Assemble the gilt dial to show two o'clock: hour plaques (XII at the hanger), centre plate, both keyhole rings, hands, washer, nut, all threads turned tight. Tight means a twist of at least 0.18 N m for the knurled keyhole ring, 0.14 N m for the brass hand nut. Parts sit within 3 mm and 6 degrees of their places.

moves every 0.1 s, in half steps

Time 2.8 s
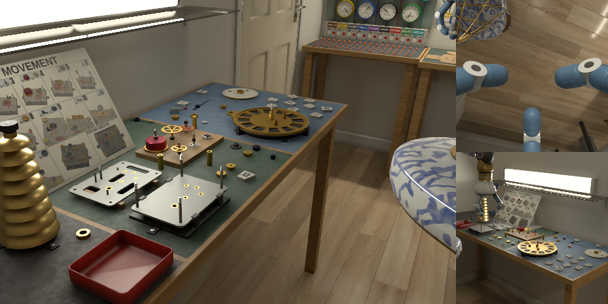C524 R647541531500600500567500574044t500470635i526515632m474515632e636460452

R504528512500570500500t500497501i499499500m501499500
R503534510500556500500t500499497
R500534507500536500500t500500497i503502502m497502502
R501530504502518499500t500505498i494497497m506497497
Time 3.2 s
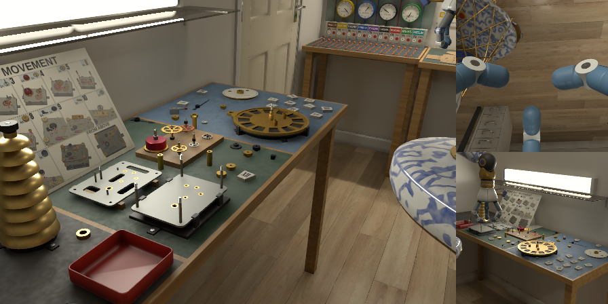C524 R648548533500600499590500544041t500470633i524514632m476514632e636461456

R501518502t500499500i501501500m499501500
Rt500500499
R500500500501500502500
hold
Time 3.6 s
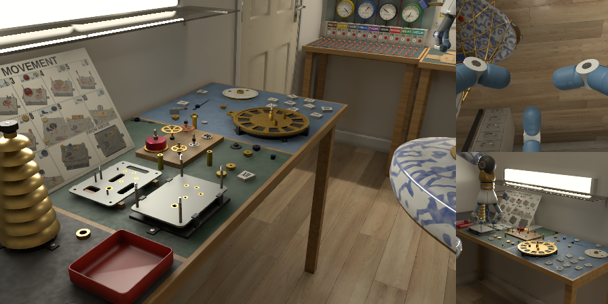C524 R648550533500600500590500543042t500471633i525515632m475514632e636461457

hold
hold
R500504500
R500514500e500516500
R500526500e500530500
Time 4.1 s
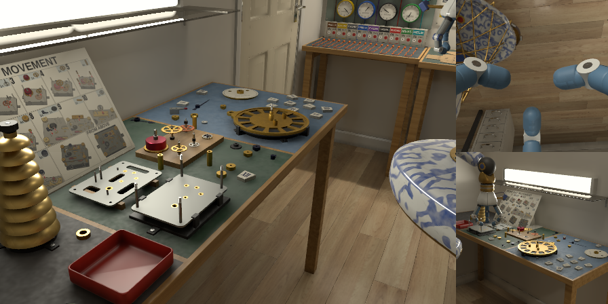C524 R648551533500600500590500543042t500471632i525515632m475515632e636462457

R500536500e500538500
R500544500e501540502
R500550500e500542503
R500548500e500542503
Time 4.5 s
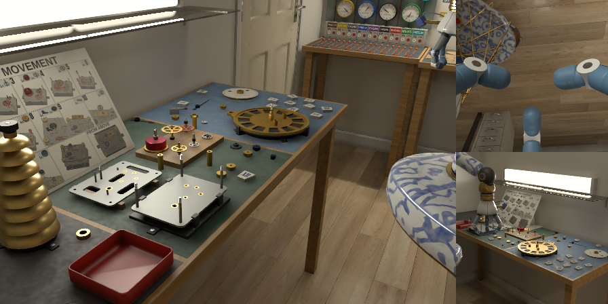C524 R648563533500600500590500543042t500471632i525515632m475515632e636471457

R500540500e500540500
R502538499e500540500
R500540500e500540500
R500538500e500540500
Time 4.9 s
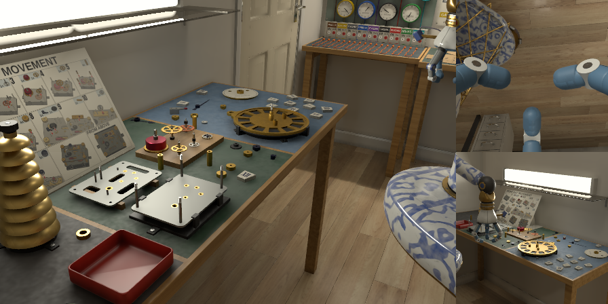C524 R648572533500600500590500543042t500471632i525515632m475515632e636480457

R500538500e500540500
R500540500e500540500
R500538500e500540500
R500538500e500540500
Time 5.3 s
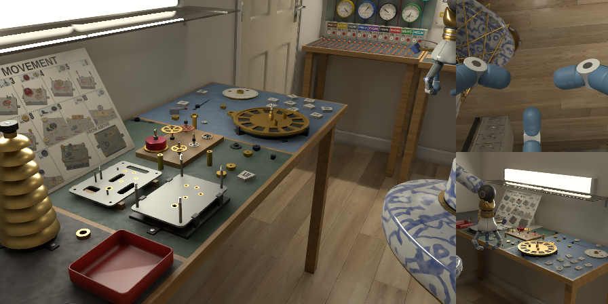C524 R648581533500600500590500543042t500471632i525515632m475515632e636489457

R500538500e500540500
R500538500e500540500
R500538500e500540500
R502538499e500540500
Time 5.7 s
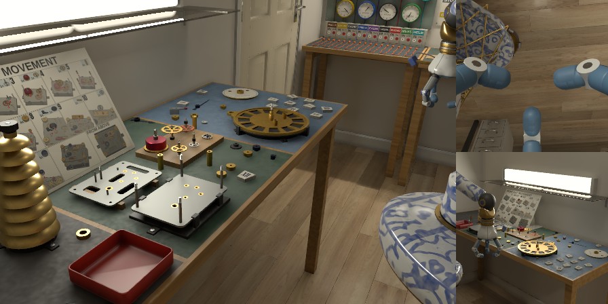C524 R648589533500600500590500543042t500471632i525515632m475515632e636498457

R502540499e500540500
R499540498e500540500
R498534501e502540499
R500524500e500538497
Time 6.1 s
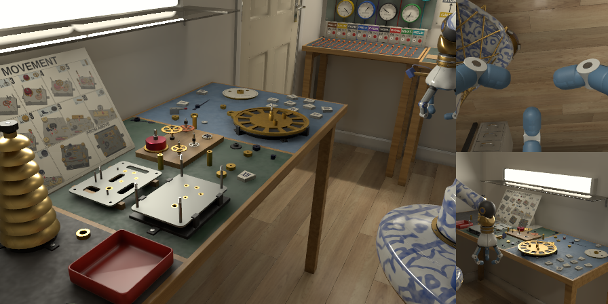C524 R648597533500600500590500543042t500471632i525515632m475515632e636507457

R500514500e500524497
hold
hold
hold
hold
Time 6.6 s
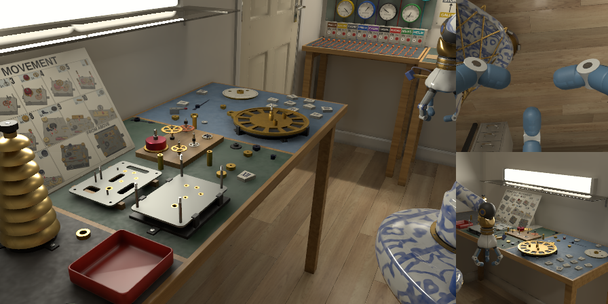C524 R648598533500600500590500543042t500471632i525515632m475515632e636510457

hold
B502499503
B507497507
B513494513
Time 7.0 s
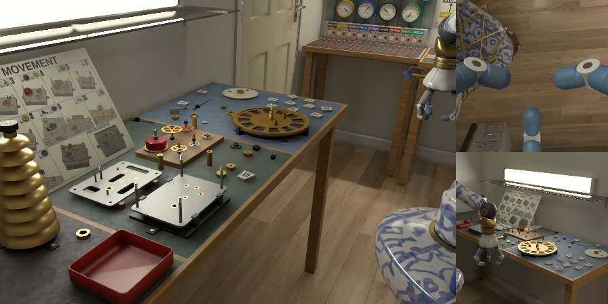C524 R646599535500600500590500544043t500471632i525515632m475515632e636510458

B519491519
B524489524
B529488529
B534486534
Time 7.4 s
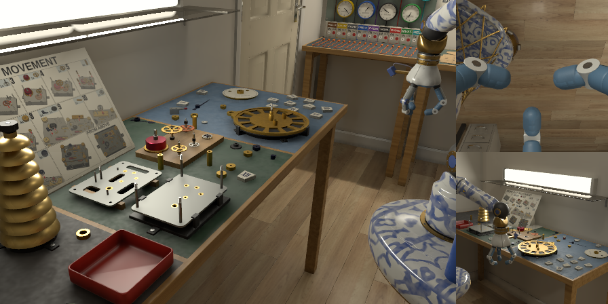C524 R638599548500600500586500552043t500471632i525515632m475515632e634510469

B538484538
B541482541
B543482544
B546481547
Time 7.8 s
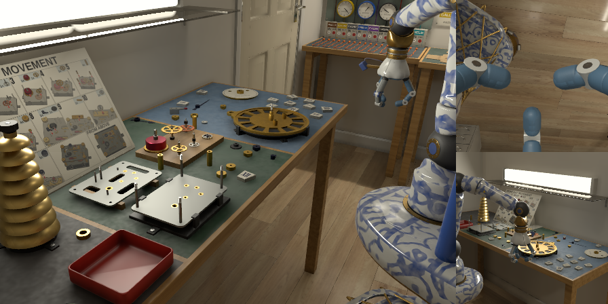C524 R622599567500600500578500562043t500471632i525515632m475515632e629510487

B548480549
B549480549
B551479551
R500500500 B550479551
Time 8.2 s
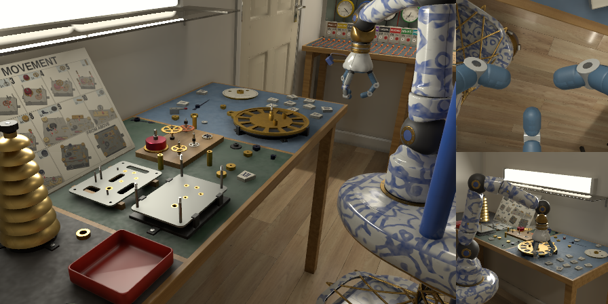C524 R600599587500600500567500574043t500471632i525515632m475515632e619510509

B549480549
B548480547
B546481546
B543482544
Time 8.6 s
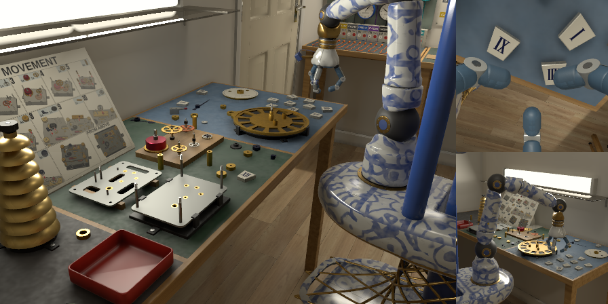C524 R577599602500600500556500583043t500471632i525515632m475515632e607510528

B540483541
B536485536
B531486532
B526488527
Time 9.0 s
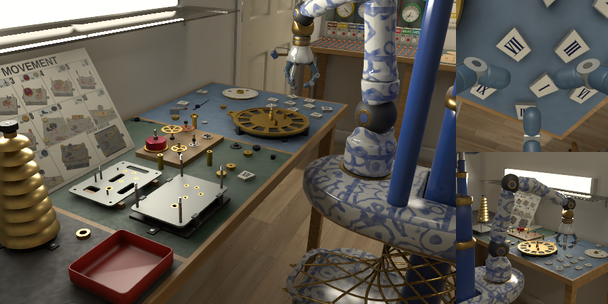C524 R559599611500600500547500589043t500471632i525515632m475515632e596510541

B522490522
B517493517
B511495511
B505497506
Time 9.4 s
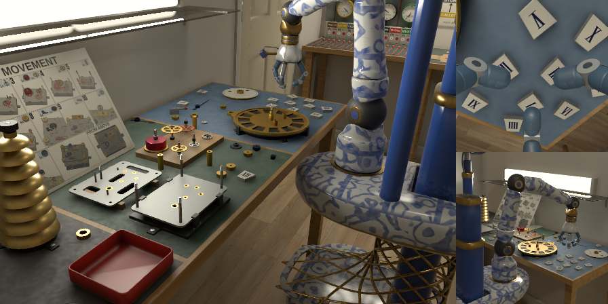C524 R551599614500600500542500591043t500471632i525515632m475515632e590510547

hold
hold
hold
R498500501500502500500
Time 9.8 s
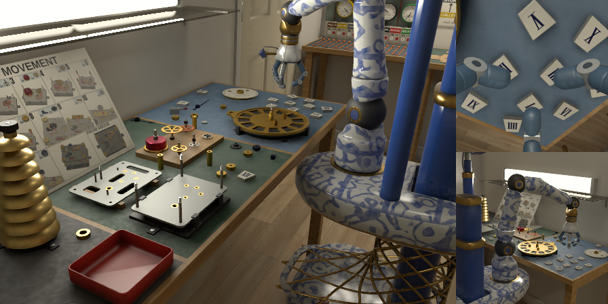C524 R551599614500600500542500591043t500471632i525515632m475515632e590510547

R497494507500516500500
R497490512500532500500
R492492520500550500500
R489494525500568500500
